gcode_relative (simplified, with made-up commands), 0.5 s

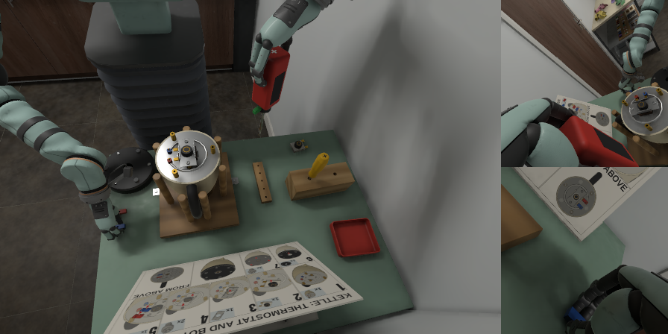R 499 -135 12, -1 1 -100, 100 1 -1, 9, tips 12 28 104, 18 50 105, 3 50 105. L 409 251 421, 0 0 -100, -58 82 0, 36, tips 11 -14 104, 17 -62 105, 4 -63 105. Base. Camera 740 130 693, -47 17 -87, 19 98 8

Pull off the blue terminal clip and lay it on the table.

T1 G91 G1 X0.0 Y0.0 Z0.0 A0.0 B0.0 C0.0 S23.3
T1 M100 (thumb) 0.0 -6.4 0.0
T1 M100 (index) -0.1 6.9 -0.1
T1 M100 (middle) -0.1 6.8 -0.3
T2 G91 G1 X0.0 Y0.0 Z0.0 A0.0 B0.0 C0.0 S21.2
